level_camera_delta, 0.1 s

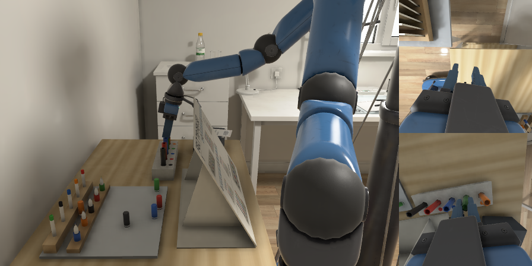R -119 442 1163, -21 98 0, 0 0 100, 14. L 112 390 246, -2 99 -14, -99 0 16, 34. Base. Camera 1345, 0 35 94, 100 -1 0

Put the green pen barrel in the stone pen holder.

R500505500500500500486 B500500500
